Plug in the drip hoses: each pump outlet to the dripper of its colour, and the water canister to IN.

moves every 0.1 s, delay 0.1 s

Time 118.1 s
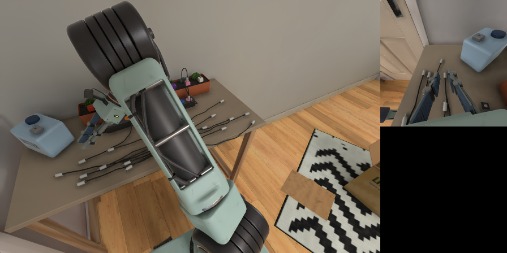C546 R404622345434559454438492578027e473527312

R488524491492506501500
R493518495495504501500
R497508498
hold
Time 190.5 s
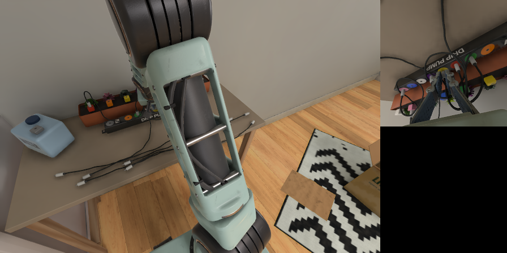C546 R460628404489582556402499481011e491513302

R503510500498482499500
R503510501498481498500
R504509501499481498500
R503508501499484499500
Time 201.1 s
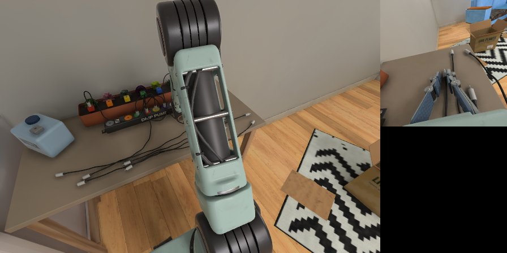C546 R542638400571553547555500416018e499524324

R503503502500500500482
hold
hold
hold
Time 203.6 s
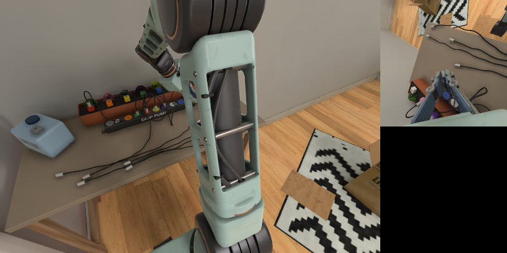C546 R502609395546584529468546417011e504510303

R471497497506512513500
R472498497506512513500
R470498497507512513500
R470498498507512513500
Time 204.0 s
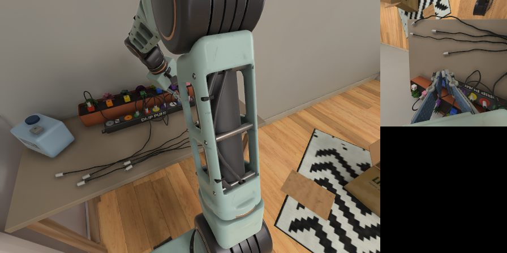C546 R490607394535589530444545431011e503509301

R470499498506512513500
R470500499506512513500
R470500500507512512500
R471499501507512512500
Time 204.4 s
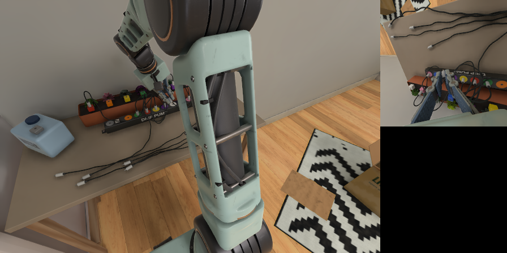C546 R476607393524591533424539448011e501509300

R471500502506512513500
R471500505506512514500
R472500508507511513500
R473501511507511512500
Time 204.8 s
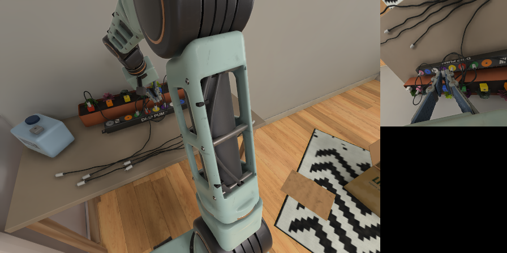C546 R463607394513591539409527467011e499509299

R474501514507512513500
R477501518506512513500
R480500521506511512500
R482502527506510511500e492508515
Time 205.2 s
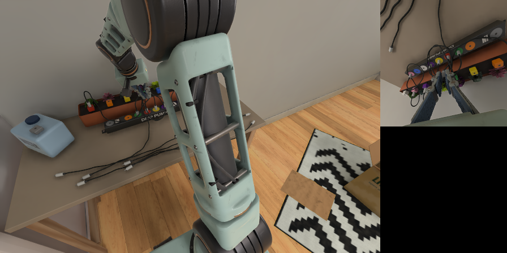C546 R452607401505588547402512487011e496511301

R483502532505508509500
R486501533503505505500
R489500529502501502500
R493499518
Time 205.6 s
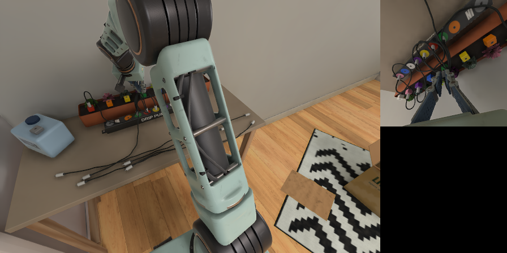C546 R445609413501586551400501501011e491516309

hold
hold
hold
hold
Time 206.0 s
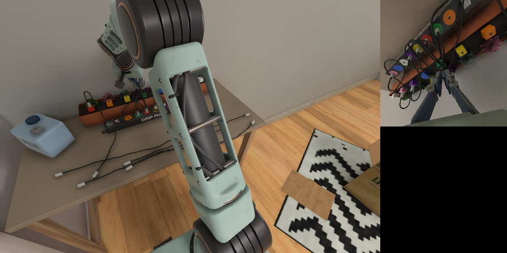C546 R443608418500585553400500500011e490518312

hold
hold
hold
hold
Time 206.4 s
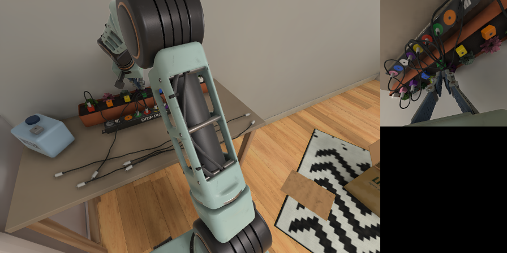C546 R443608418500585553400500500011e490518312

hold
hold
hold
R501504498501500498500
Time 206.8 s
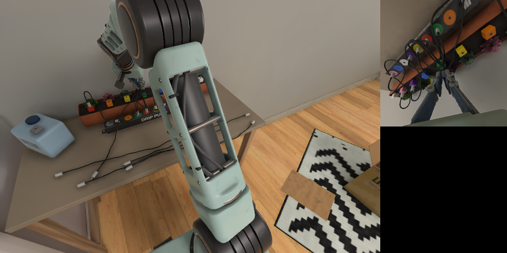C546 R443608418500585553400500500011e490518312

R501508497502500497500
R500507497
R501505499
R501504500
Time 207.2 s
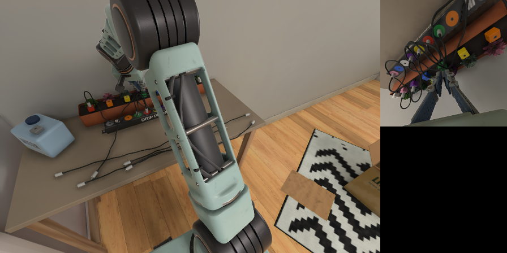C546 R444611417502584554400503500011e488518311

R500504500
R500503500
hold
hold
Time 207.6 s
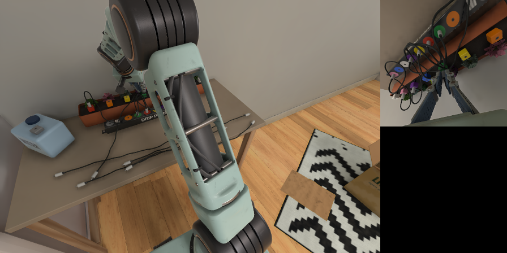C546 R444612417502584555400502500011e488519311

R500502501499496500500
R501503501499492500500
R501505501499489500500
R502507500499487499500
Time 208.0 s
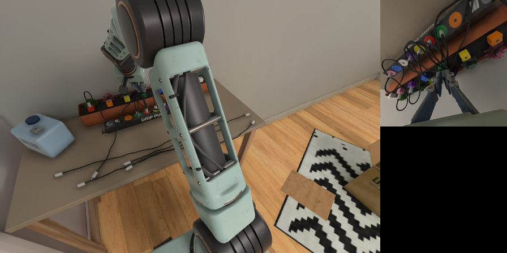C546 R444612418496584554401502489011e491518312

R502509500499485499500
R502510499498483499500
R503510500498482499500
R503510500498482499500
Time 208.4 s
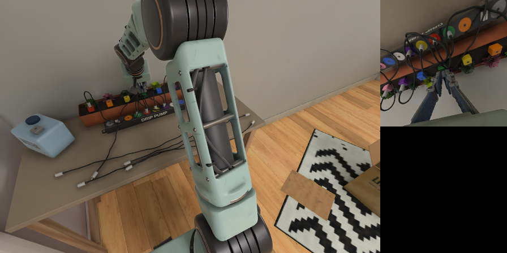C546 R444613418482584551406502465011e500517315

R503511500498482498500
R503511500498484498500
R501511499498497498500
R499511498498511499500
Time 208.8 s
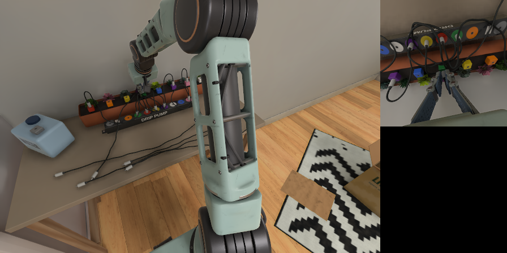C546 R445613418473584547415502447011e507517318

R498510498498518499500
R498510498498518499500
R499509499498511499500
hold
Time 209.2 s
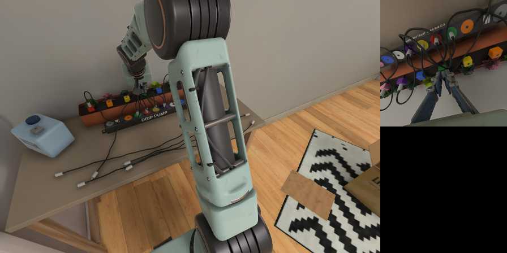C546 R444613418486584553405503469011e498517314

hold
R500504500
R500499500499500499500
R500498500
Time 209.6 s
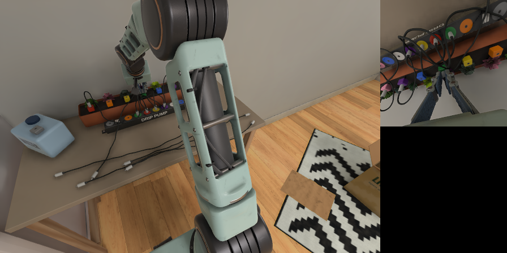C546 R444613417486584552405503470011e497517313

hold
hold
R500499500
R500499500500500500510
R500499500500500500505
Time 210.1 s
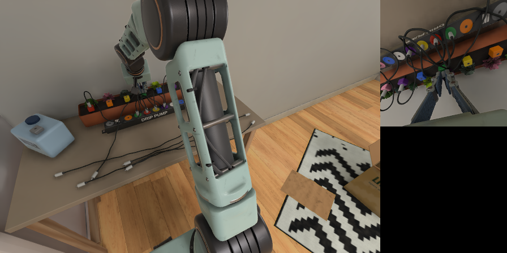C546 R444613417486584552405503469012e497517313

R500500500
hold
R500500501
R498491506
R497484510
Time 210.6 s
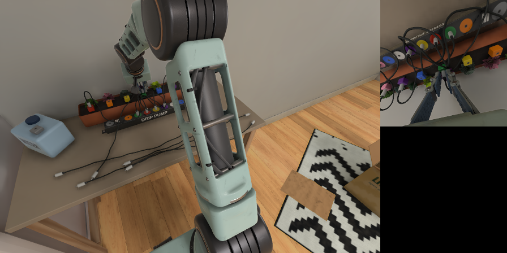C546 R444612418486585552405503469016e497517314

R498488507
hold
hold
R500500500500500500484
